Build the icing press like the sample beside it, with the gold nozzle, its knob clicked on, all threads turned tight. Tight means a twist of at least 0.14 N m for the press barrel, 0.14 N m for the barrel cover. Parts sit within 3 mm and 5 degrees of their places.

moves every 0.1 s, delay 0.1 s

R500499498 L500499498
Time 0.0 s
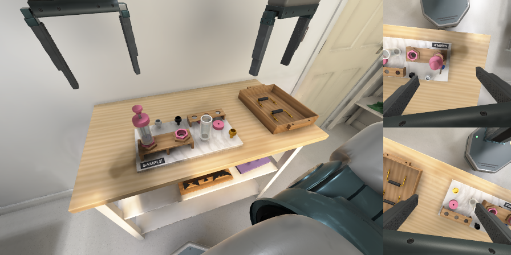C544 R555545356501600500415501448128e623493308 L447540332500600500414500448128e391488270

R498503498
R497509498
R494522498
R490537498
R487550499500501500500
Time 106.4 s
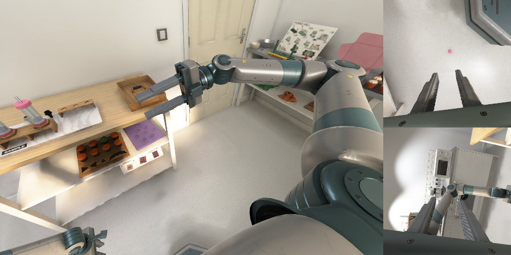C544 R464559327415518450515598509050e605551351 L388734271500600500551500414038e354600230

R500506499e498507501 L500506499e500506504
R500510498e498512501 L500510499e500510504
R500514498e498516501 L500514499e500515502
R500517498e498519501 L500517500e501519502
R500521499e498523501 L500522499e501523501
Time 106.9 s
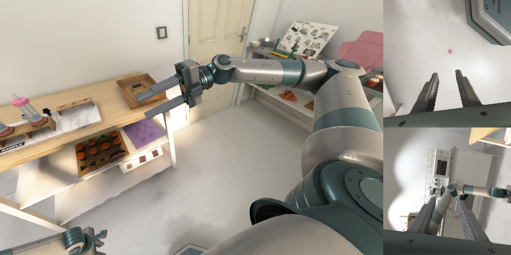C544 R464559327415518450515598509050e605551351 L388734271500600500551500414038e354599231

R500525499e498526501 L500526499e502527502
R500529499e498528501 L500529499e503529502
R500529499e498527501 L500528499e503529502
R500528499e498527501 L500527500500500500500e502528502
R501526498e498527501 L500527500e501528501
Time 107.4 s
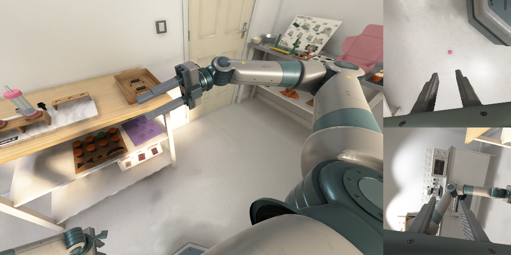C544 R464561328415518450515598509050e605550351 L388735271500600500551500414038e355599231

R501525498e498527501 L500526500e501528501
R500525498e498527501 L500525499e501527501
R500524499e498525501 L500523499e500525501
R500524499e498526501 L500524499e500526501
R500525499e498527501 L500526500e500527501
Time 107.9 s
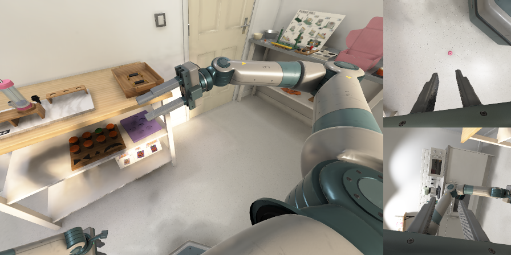C544 R464561327415518450515598509050e605551351 L388735271500600500551500414038e355601231

R500526499e498528501 L500527500e501528501
R500526499e498527501 L500526500e501527501
R500525499e498526501 L500525499e501526501
R500524498e498525501 L500524499e500525501
R500526498e498527501 L500526499e501527501
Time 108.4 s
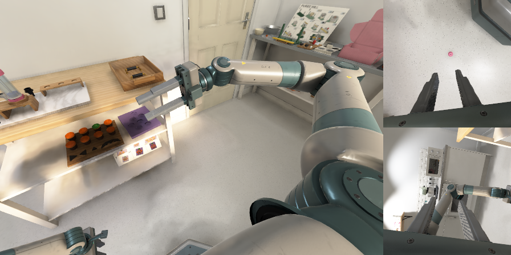C544 R464561328415518450515598509050e605551351 L388736271500600500551500414038e355601231

R500525498e498527501 L500525500e501527502
R501525499e499527501 L500525500e501526501
R501523499e499525501 L501523500e500524501
R501523499e499525501 L500523499e500525501
R500525499e498526501 L500525499e500526501
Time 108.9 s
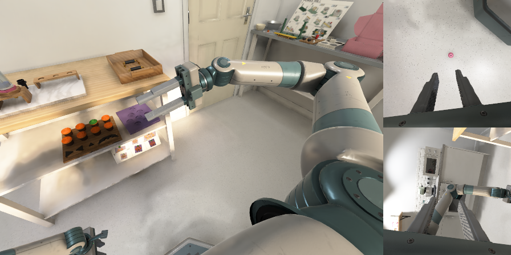C544 R464561327415518450515598509050e605551351 L388736271500600500551500414038e355600232

R500525499e498527501 L500526499e500527501
R500527499e498528501 L500527500e501528501
R500526499e498527501 L500526500e501527501
R500525499e498526501 L500525500e501526501
R500524499e498525501 L500524500e501526501
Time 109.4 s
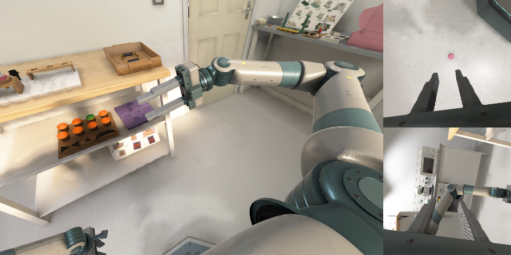C544 R464561328415518450515598509050e605550351 L388736271500600500551500414038e355600232

R500523499e498525501 L500524500e500525501
R500525499e498526501 L500525499e500526501
R500526499e498527501 L500526499e500527501
R500526499e498528501 L500526499e500528501
R500527499e498529501 L500527500e501529501
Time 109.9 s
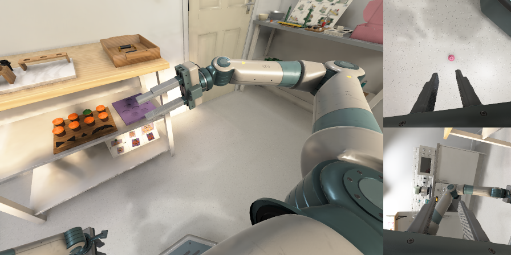C544 R464560328415518450515598509050e605551351 L388735271500600500551500414038e355601232

R500526499e499528501 L500526500e501528501
R500526499e499527501 L500525500e501527501
R500525499e499526501 L500525500e501526501
R500524498e499525501 L500524500e500525501
R500525499e499527501 L500526500e501527501
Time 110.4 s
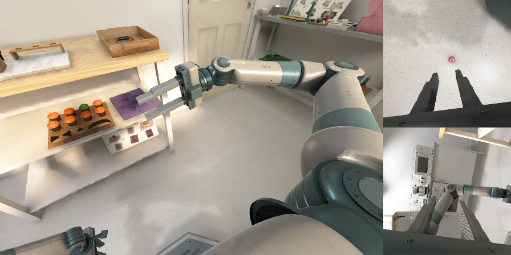C544 R464561328415518450515598509050e605551351 L388735271500600500551500414038e355601232

R500525499e499527501 L501526500e501527501
R501525499e499527501 L500525499e500526501
R501524499e499526501 L500524499e500526500
R500522499e499525501 L500522499e499524500
R500520499e498524501 L500520500e498523500
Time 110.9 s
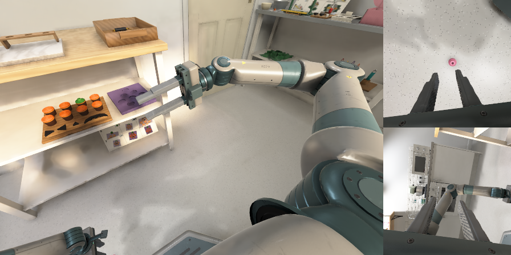C544 R464560328415518450515598509050e605551351 L388735271500600500551500414038e354600232

R500516499e498520501 L500516500e498519500
R500512499e499515501 L500512500e499515500
R500508499e499510501 L501508500e501511501
hold
hold
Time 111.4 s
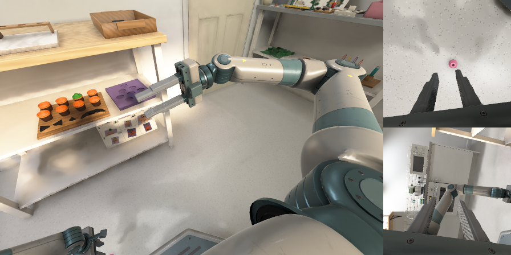C544 R464559328415518450515598509050e605551351 L388734271500600500551500414038e354599231

hold
hold
L500505498
L501511497
L502522494
L503532493500500500504
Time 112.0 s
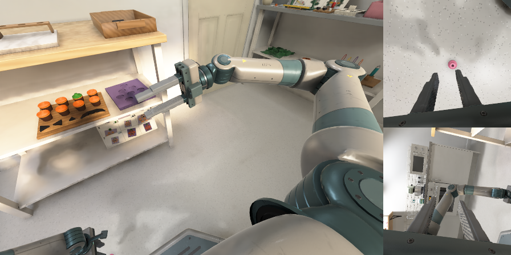C544 R464559328415518450515598509050e605551351 L389737271500600500551500414038e355602231

L504539490
L504540491
L504533492e517527495
L503523494e513521493
L501512496e507513493
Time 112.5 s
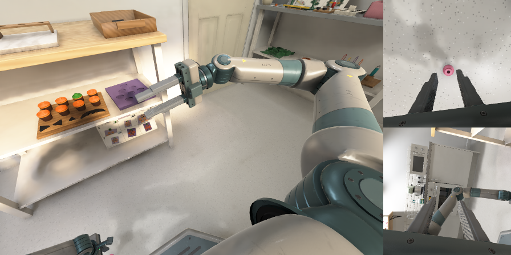C544 R464559328415518450515598509050e605551351 L390752267500600500551500414042e362613231

hold
hold
L500500500
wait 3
L500507500
L500514500
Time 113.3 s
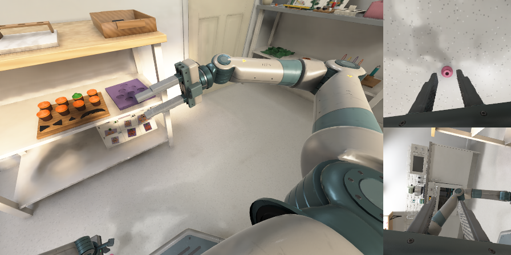C544 R464559328415518450515598509050e605551351 L390753267500600500551500414042e363615230

L501518500
L501516500
hold
hold
L500501500
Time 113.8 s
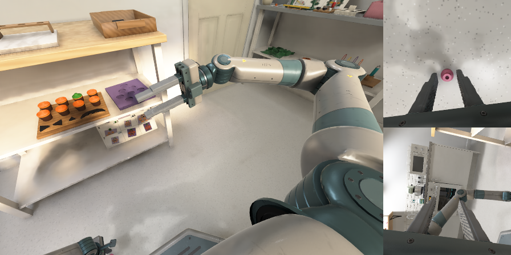C544 R464559328415518450515598509050e605551351 L390759267500600500551500414042e367618231

L500500500500500500471
hold
hold
hold
R500499499 L500499500
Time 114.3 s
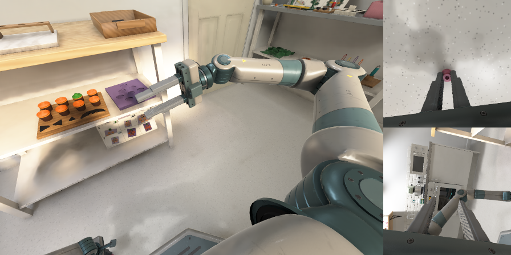C544 R464559328415518450515598509050e604551351 L390759267500600500551500414016e367619231

L500494500500500500496
L500485500
L500469500
L500454500501500499500
L501441501502500496500e466460485
